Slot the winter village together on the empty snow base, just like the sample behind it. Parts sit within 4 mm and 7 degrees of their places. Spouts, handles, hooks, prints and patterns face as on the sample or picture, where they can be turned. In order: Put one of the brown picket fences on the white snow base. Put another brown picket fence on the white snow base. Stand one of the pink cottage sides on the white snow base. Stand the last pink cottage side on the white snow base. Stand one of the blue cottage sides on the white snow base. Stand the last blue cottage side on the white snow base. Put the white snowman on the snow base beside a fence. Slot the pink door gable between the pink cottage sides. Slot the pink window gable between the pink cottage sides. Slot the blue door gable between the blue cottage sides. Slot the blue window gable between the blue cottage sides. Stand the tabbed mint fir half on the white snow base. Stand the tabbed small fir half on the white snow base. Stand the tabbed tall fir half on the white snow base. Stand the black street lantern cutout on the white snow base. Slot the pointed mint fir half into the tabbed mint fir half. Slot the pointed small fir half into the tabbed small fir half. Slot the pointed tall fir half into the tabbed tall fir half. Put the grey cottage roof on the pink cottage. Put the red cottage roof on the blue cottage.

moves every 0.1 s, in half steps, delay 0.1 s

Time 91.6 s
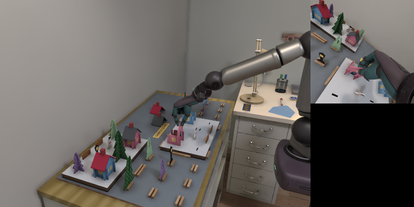C523 R524629490494600500408494540000t515541625i524555625m505555625r490543556l478542551e632542464

R504542502
R502540502
R502530500
hold
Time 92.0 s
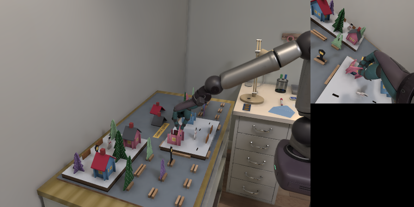C523 R525634491494600501408494540000t515541625i524555625m505555625r490543556l478542551e629542463

R504514500
hold
hold
hold
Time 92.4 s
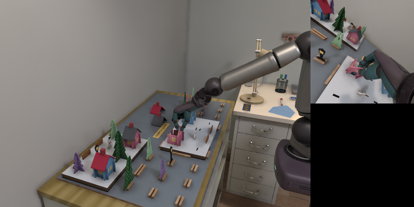C523 R524636491494600501408494540000t515541625i524555625m505555625r490543556l478542551e629542463

R504506500t501513495i498493497m500494497
R502502500t500504499i499498499m500498499
R502500500t500499500i500501500m500501500
R502496502t500497500i500503500m500503500
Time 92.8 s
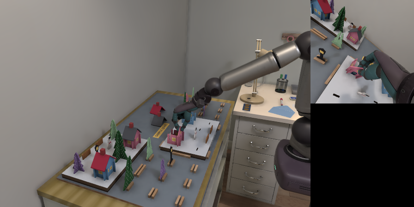C523 R525636491494600501408494540000t514540625i523555625m506555625r490543556l478542551e629542463

R502482502t500495500i500505500m500505500
R504462504t501483499i500516500m500516500r500499502l500498503
R506438512t501485499i500512500m500512500r500498506l500499503
R509424528t500490499r500499504l501498506
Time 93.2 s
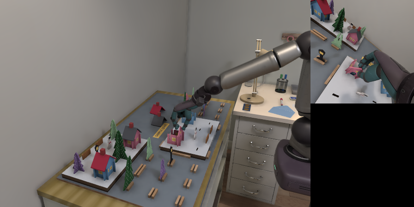C523 R525633491495600500408495540021t515530625i524566625m506566625r490542557l478541552e630542463

R514420560500502498500t500497500r500499503l500499504
R521428595m501500500r500500502l500500503
R526442623498502498500l500500502
R530456641r500500502
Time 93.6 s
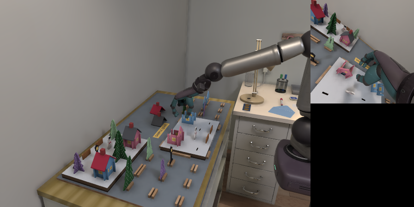C523 R526622500495600501409495540031t515524624i524570625m506570625r490541562l478540557e634541465

R531470649500502498500r500500502
R531478651l500500501
R531484651500502498500r500500502e461510531
R533488653500502500500
